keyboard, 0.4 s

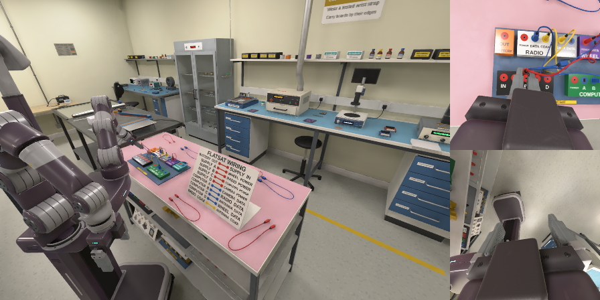R -365 556 375, 0 100 0, -1 0 -100, 94. L -675 642 1294, 43 81 39, 65 2 -76, 12. Base. Camera 773, -2 47 88, 100 3 0

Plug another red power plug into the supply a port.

L> a17 f38 w4 k1 q4 l1 x11
